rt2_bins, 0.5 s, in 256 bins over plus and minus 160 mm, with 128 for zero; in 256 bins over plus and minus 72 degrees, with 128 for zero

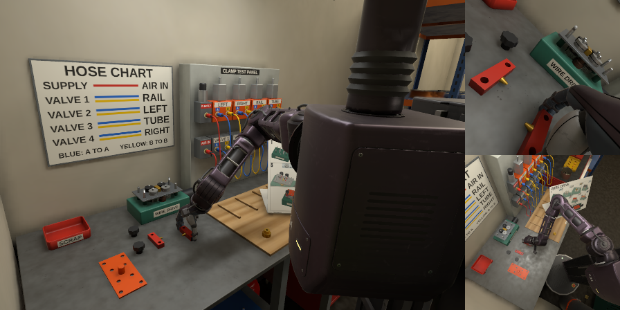R 363 -381 13, 0 0 -100, 71 -70 0, 64, tips 13 1 104, 20 78 106, 6 78 106, -8 35 47, -18 35 42. Base. Camera 203 325 497, 4 -95 -30, -100 -5 4

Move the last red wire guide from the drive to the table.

0 128 128 131 128 128 129 24 128 116 128 128 136 128 128 137 128 128 128 128 128 128 128 128 128 128
